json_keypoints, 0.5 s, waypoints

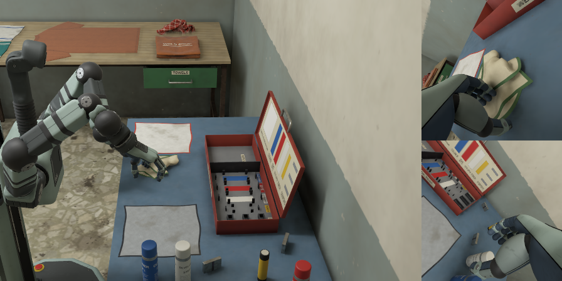R 471 -342 310, 0 1 -100, 100 0 0, 53, tips 12 7 104, 18 72 106, 3 73 105, -11 73 102. L 424 108 22, 3 2 -100, -64 -77 -3, 44, tips 13 -11 104, 17 -67 105, 3 -68 105, -10 -68 102. Base. Camera 542 -1516 1132, 8 85 -52, 100 -7 3
{"right": {"points": [471.2, -342.9, 430.0, 434.2, -342.2, 310.2, 507.1, -342.0, 309.8], "thumb": [12.5, 6.8, 104.4], "index": [17.6, 72.2, 105.6], "middle": [3.1, 72.5, 105.5], "ring": [-10.7, 72.7, 102.2]}, "left": {"points": [421.0, 105.8, 142.2, 403.4, 83.0, 21.4, 444.6, 132.4, 23.2], "thumb": [12.6, -10.8, 104.4], "index": [17.4, -67.5, 105.1], "middle": [3.4, -68.1, 105.2], "ring": [-10.3, -68.4, 102.4]}, "base": [0.0, 0.0, 0.000]}

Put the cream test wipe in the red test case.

{"right": {"points": [471.2, -342.8, 430.0, 434.1, -342.3, 310.2, 507.0, -342.1, 309.8], "thumb": [12.8, 7.1, 104.5], "index": [17.5, 72.1, 105.7], "middle": [3.2, 72.8, 105.1], "ring": [-10.7, 72.5, 102.2]}, "left": {"points": [422.2, 107.9, 130.9, 404.6, 85.6, 10.1, 445.3, 134.2, 11.8], "thumb": [12.8, -10.5, 104.4], "index": [17.9, -67.0, 105.5], "middle": [3.3, -67.3, 104.7], "ring": [-10.3, -68.2, 102.4]}, "base": [0.1, 0.1, 0.000]}
